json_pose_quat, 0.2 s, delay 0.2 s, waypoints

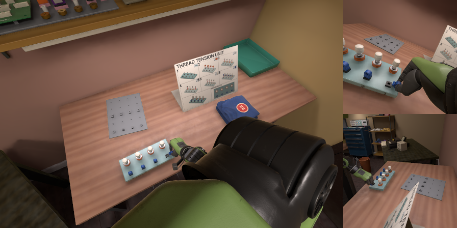R 309 -223 50, 13 18 -98, 94 -34 6, 0, tips 15 38 124, 16 55 125, 7 45 62, -11 43 56. Base. Head -40 57. Camera 103 -45 836, 41 -35 -84, -64 -77 0
{"arm": {"position": [0.309, -0.223, 0.050], "rotation": [0.037, -0.813, -0.571, -0.105], "gripper": 0.000, "thumb": [0.015, 0.038, 0.124], "index": [0.016, 0.055, 0.125], "middle": [0.007, 0.045, 0.062], "ring": [-0.011, 0.043, 0.056]}, "base": [0.000, 0.000, 0.000], "head": [-0.698, 1.001]}

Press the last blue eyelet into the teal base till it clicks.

{"arm": {"position": [0.312, -0.208, 0.056], "rotation": [0.039, -0.809, -0.576, -0.107], "thumb": [0.018, 0.054, 0.118], "index": [0.019, 0.040, 0.119], "middle": [0.007, 0.045, 0.063], "ring": [-0.011, 0.042, 0.056]}, "base": [0.000, 0.000, -0.001], "head": [-0.698, 1.002]}
